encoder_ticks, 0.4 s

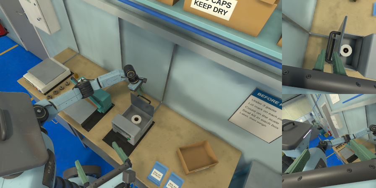R joints 84 23 -27 89 -41 83 -15, 343 -60 1520, -45 88 -13, 88 42 -21, 110. L joints 54 48 -27 55 -116 82 -57, 583 506 1043, 38 -18 -91, -70 -70 -15, 20. Torso joints 401. Camera 427 -250 2078, 12 58 -81, 99 -15 3
3000,2313,1739,3061,1583,2992,1879,110,2663,2591,1745,2677,732,2981,1404,20,401

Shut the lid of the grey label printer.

3000,2313,1739,3061,1583,2991,1879,110,2681,2528,1719,2554,712,2905,1348,20,401
